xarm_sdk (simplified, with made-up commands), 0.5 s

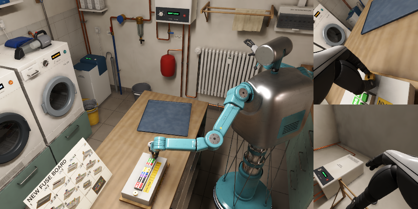R 529 -257 1295, 97 -11 -22, 25 32 91, 96, tips 15 -12 123, 21 106 124, 4 106 125. L 138 728 935, 0 0 -100, -100 -9 0, 8, tips 15 -30 124, 15 -62 126, 6 -45 63. Base. Camera -770 1082 2014, 75 -32 -58, -41 -91 -3
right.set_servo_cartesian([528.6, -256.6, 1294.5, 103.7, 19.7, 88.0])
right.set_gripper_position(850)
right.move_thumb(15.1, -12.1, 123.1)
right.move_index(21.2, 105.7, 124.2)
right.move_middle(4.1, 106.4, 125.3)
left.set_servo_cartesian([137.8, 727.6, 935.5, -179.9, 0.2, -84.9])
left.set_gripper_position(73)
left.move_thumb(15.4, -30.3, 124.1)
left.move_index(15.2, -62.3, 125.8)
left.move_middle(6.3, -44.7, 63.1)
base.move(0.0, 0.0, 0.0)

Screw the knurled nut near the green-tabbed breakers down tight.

right.set_servo_cartesian([528.6, -257.0, 1294.4, 103.6, 19.7, 88.0])
right.move_thumb(15.0, -12.0, 123.1)
right.move_index(21.2, 105.6, 124.3)
right.move_middle(4.0, 106.3, 125.3)
left.set_servo_cartesian([137.5, 726.8, 935.5, -180.0, 0.2, -84.9])
left.set_gripper_position(197)
left.move_thumb(14.9, -21.3, 124.3)
left.move_index(15.1, -73.1, 125.0)
left.move_middle(6.4, -44.2, 68.5)
